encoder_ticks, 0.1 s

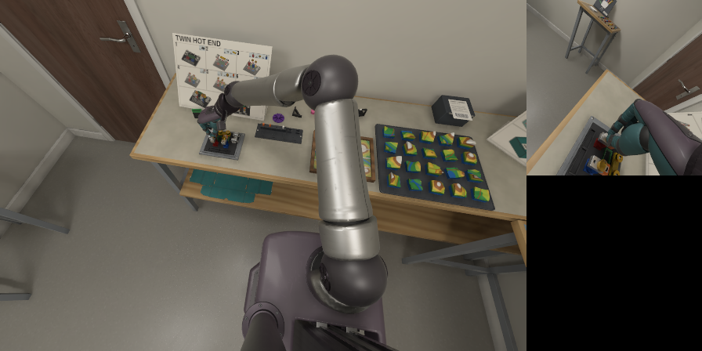R joints -17 60 29 73 16 29 -72, 517 440 106, 0 4 -100, 5 100 4, 0, tips 15 41 124, 17 52 126, 7 44 74, -10 40 65, -21 40 59. Torso joints 774. Base. Camera 7 165 790, 46 6 -88, 14 -99 0
1851,2732,2382,2880,2229,2381,1232,0,15,41,124,17,52,126,7,44,74,-10,40,65,-21,40,59,774,0,0,2048

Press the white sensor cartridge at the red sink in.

1851,2732,2382,2880,2229,2381,1232,0,16,45,123,17,46,124,7,43,71,-10,40,63,-21,40,56,774,0,0,2048
